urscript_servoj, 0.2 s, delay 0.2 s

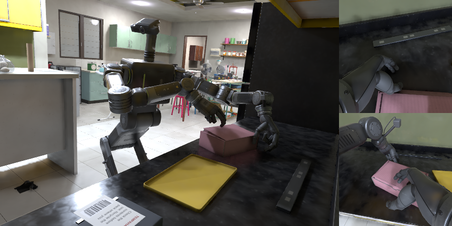R joints 81 20 -76 106 46 -64 92, 497 108 102, -5 56 -83, 99 11 2, 68, tips 15 4 124, 24 89 125, 4 86 125, -10 40 66, -21 39 59. L joints 78 26 -56 52 67 -68 52, 703 180 41, -10 -56 -82, -89 -31 32, 40, tips 15 -19 124, 24 -75 125, 7 -74 125, -10 -40 66, -21 -39 60. Torso joints 226. Base. Camera 1206 -713 371, -77 59 -23, 59 80 8
servoj([1.4182, 0.3520, -1.3318, 1.8462, 0.7974, -1.1195, 1.6109]) # right
rq_move(74) # right
set_thumb([0.015, 0.004, 0.124]) # right
set_index([0.024, 0.089, 0.125]) # right
set_middle([0.004, 0.086, 0.125]) # right
set_ring([-0.010, 0.040, 0.066]) # right
set_little([-0.021, 0.039, 0.059]) # right
servoj([1.3666, 0.4460, -0.9802, 0.9065, 1.1688, -1.1904, 0.9041]) # left
rq_move(149) # left
set_thumb([0.015, -0.019, 0.124]) # left
set_index([0.024, -0.075, 0.125]) # left
set_middle([0.007, -0.074, 0.125]) # left
set_ring([-0.010, -0.040, 0.066]) # left
set_little([-0.021, -0.039, 0.060]) # left
set_torso([0.226])
set_base([0.000, 0.000, 0.0000])

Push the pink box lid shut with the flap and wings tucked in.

servoj([1.3903, 0.3527, -1.3457, 1.8478, 0.7785, -1.1107, 1.6150]) # right
set_middle([0.005, 0.087, 0.126]) # right
set_ring([-0.010, 0.041, 0.066]) # right
servoj([1.3672, 0.4438, -0.9798, 0.9015, 1.1701, -1.1896, 0.9014]) # left
set_index([0.024, -0.074, 0.125]) # left
set_middle([0.007, -0.073, 0.125]) # left
set_ring([-0.010, -0.040, 0.065]) # left
set_little([-0.022, -0.039, 0.059]) # left
set_base([0.000, 0.000, 0.0003])
